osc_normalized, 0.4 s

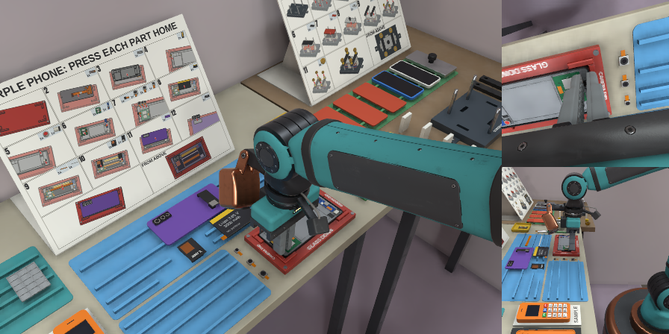R 450 -171 26, 0 0 -100, 36 93 0, 5. Camera 264 336 702, 32 -66 -68, -90 -44 0

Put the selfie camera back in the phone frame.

[-0.001, 0.003, -0.014, -0.012, -0.004, 0.000, 0.63]
